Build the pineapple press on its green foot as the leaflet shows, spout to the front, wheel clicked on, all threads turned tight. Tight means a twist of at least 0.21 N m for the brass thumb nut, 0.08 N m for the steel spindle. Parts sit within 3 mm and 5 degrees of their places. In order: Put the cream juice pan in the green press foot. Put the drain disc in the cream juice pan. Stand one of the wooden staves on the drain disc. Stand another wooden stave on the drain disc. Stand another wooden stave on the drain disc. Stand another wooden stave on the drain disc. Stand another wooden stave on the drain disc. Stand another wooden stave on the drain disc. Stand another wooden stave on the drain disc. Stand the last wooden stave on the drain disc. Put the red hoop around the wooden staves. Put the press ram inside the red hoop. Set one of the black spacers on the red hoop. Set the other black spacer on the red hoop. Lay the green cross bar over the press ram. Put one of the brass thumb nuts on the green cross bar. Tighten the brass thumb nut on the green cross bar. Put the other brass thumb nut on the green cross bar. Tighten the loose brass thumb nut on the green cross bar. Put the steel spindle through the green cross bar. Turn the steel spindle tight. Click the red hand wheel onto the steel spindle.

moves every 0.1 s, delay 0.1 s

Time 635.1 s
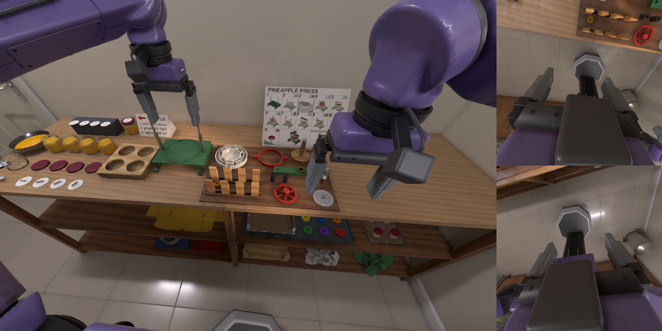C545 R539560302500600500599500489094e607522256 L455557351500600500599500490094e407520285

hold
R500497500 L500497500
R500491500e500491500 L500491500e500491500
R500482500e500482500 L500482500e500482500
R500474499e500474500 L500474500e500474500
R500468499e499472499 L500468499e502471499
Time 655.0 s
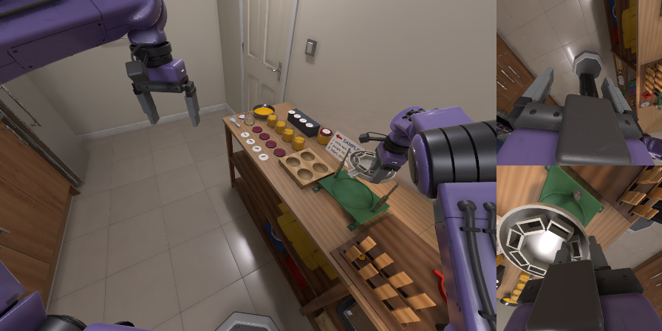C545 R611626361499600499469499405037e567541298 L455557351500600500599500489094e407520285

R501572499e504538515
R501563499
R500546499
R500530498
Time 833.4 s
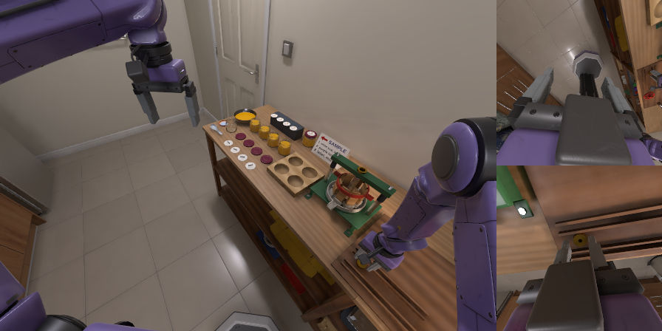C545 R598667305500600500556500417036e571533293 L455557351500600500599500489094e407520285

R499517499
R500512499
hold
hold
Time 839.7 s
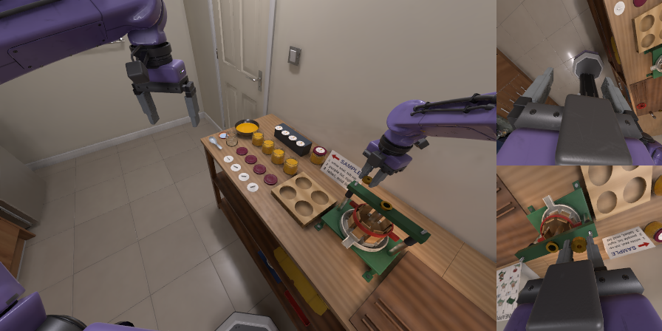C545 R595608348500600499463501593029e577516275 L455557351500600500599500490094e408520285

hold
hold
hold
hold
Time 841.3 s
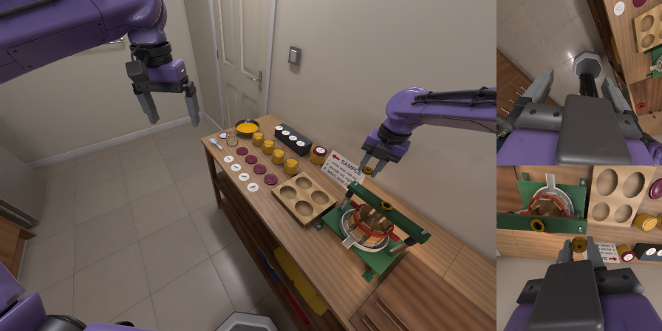C545 R595604354500600499424500566029e582519276 L455557351500600500599500489094e407520285

R499505501501500500500
hold
hold
hold
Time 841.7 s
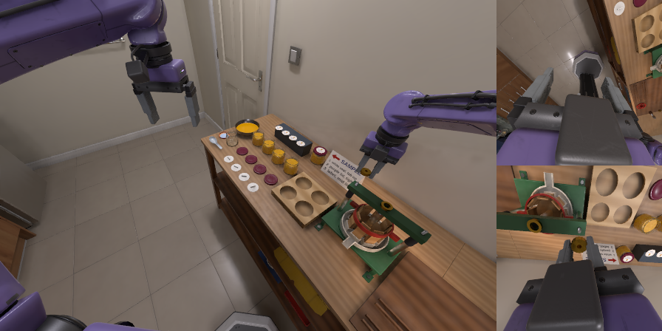C545 R595606354499600500424500565029e583520277 L455557351500600500599500489094e407520284

hold
hold
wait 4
R500501500500492500500
R499502500499483500500
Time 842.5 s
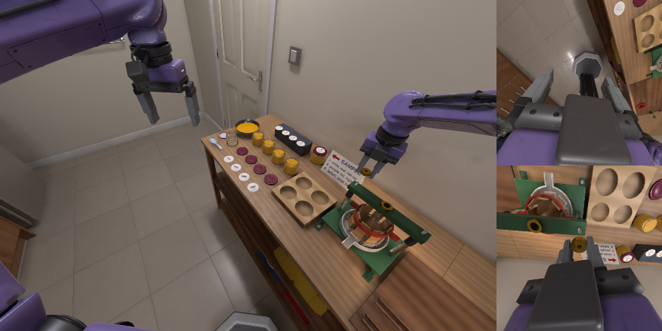C545 R595606354500600500424500565029e583520277 L455557351500600500599500489094e407520285

R499505500499468500500
R498508500500459499500e512506500
R498513500500461500500e512507501
R498518500500470500500
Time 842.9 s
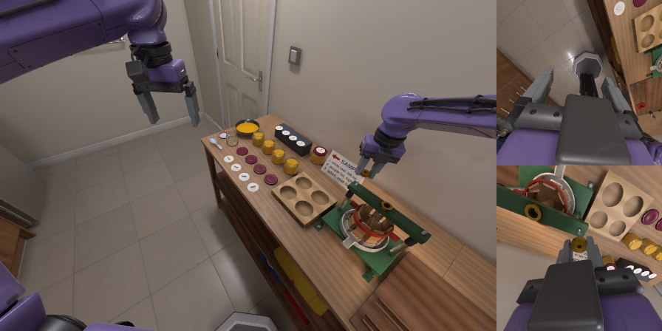C545 R594608354500600499405500532029e586521277 L455557351500600500599500489094e407520284

R499520499500483500500
R499518500
R500512499
hold
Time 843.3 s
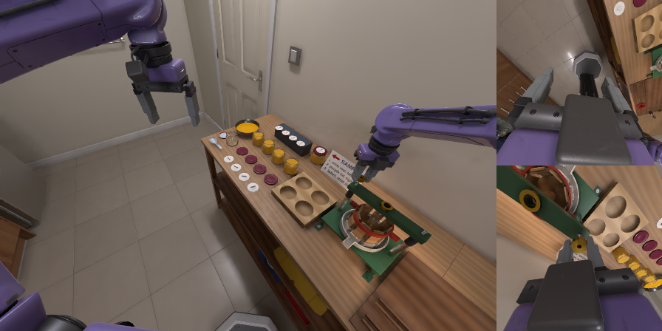C545 R594615354500600499401501512029e589524278 L455557351500600500599500489094e407520284

R500501500500500500500
R500499500
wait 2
R500502500
R500503500500499500500
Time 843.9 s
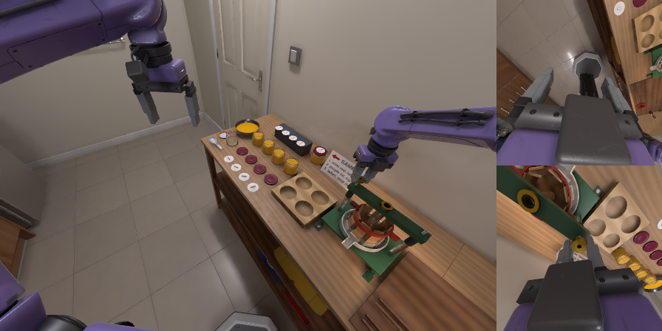C545 R594615354500600499401500512029e589524279 L455557351500600500599500489094e407520284

R499505499
R499505500
R499506500
R500505500
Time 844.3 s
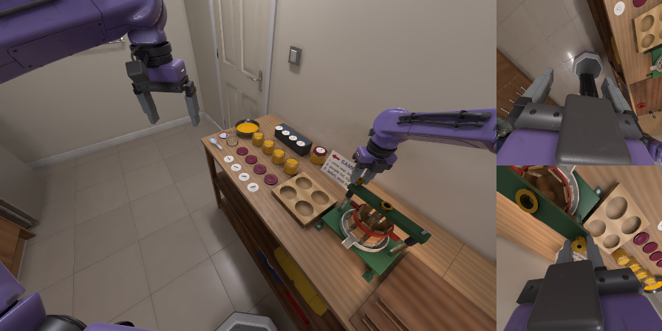C545 R594617354500600499401501511029e589525279 L455557351500600500599500489094e407520285

R500505500
R500505499
hold
hold
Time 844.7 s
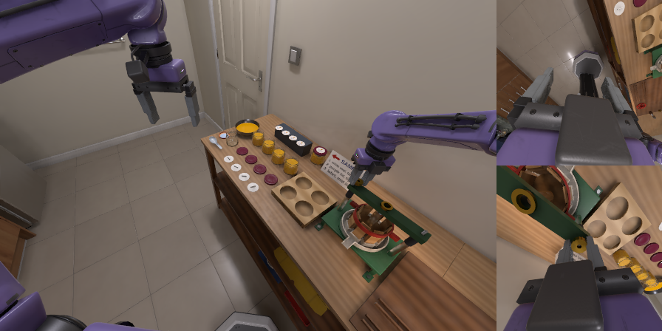C545 R594619354500600499401500511029e590525280 L455557351500600500599500489094e407520284

hold
R500500499500525500506
R501500499501550500500
R501501499500569500500
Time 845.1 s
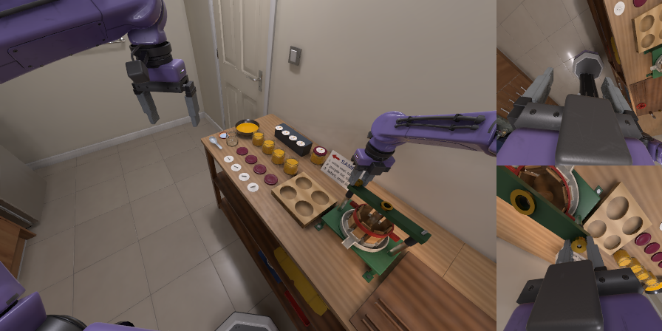C545 R594619354500600499401500516029e589525280 L455557351500600500599500489094e407520284

R501501499500573500500
R501501498500574499500e467495509
R501501498500575499500
R500501498499575499500
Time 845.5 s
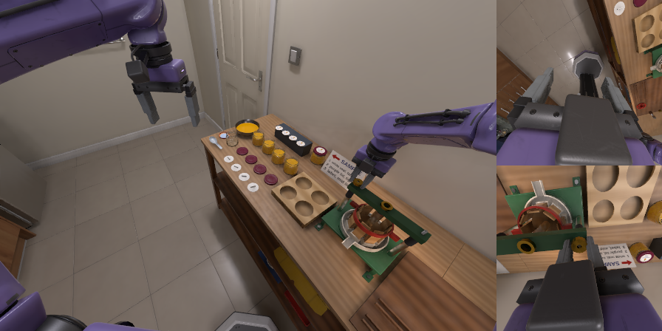C545 R594619354499600500447500585029e580523282 L455557351500600500599500489094e407520285

R500501498499574500500
R500501498499574500500e470503508
R499501498500574499500
R499501499499574499500
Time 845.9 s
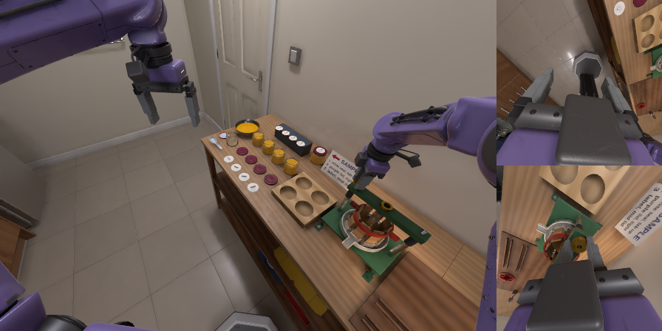C545 R594619353499600500544500590029e567523286 L455557351500600500599500489094e407520285

R499501499499574499500
R499501499500574500500
R499501499500574500500e477508507
R499500500500574500500
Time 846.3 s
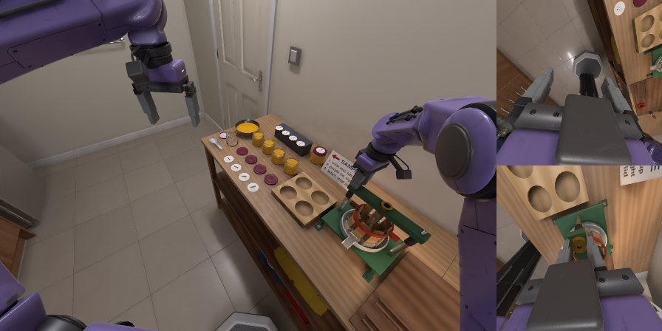C545 R594619353500600500595500532029e561525287 L455557351500600500599500489094e407520285

R499500500499574500500e487506504
R499500501500574500500e497502501
R499501501500574500500e502500500
R499501501500575499500
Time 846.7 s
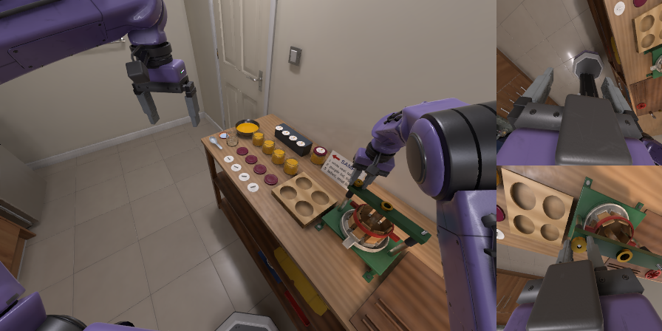C545 R594619353500600500584500446029e556527289 L455557351500600500599500489094e407520284

R500501501500575499500e499501501
R500501501500575499500e500501501
R500501501500574500500e502501500
R500500501500574500500e502501501
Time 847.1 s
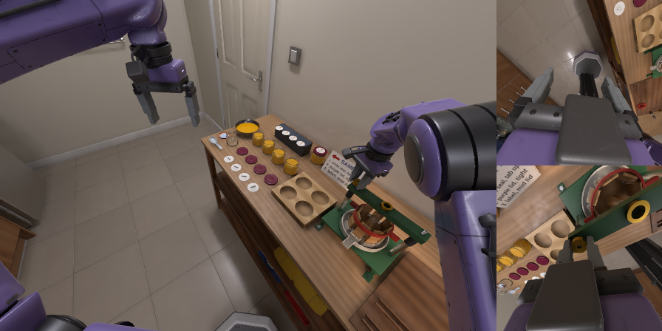C545 R594619354501600500499500400029e556527289 L455557351500600500599500489094e407520284

R501500501500566500500
R500500500500525500500
R500501499500477500510
R500501499500441500509
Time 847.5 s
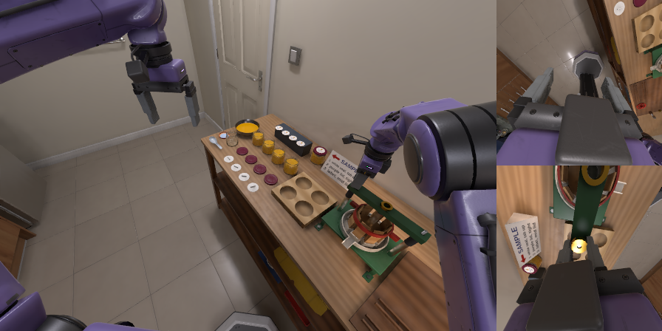C545 R593619354500600500443500418032e556527289 L455557351500600500599500489094e407520284

R501500498500428500500
R501499499500426501500
R500500498500426501500
R500499499500426501500
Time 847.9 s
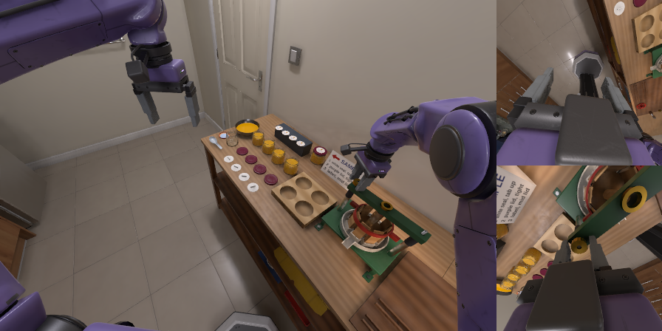C545 R593620353500600500512500401038e562524287 L455557351500600500599500489094e407520285

R500500499500425500500
R501499500500425500500
R502500500500426500500
R502500500500426500500
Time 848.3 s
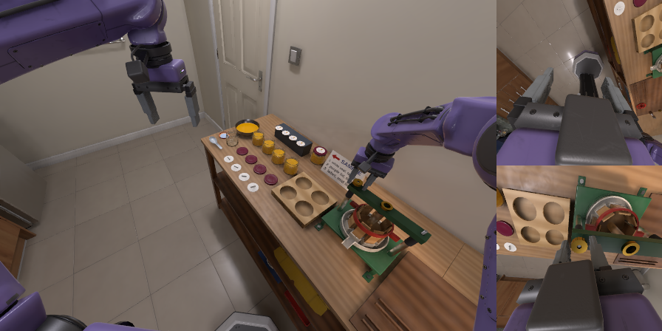C545 R594620353500600500585500448038e571522284 L455557351500600500599500489094e407520285

R502500500500426500500
R501500500500426500500
R501500500500426500500
R501500501500426501500
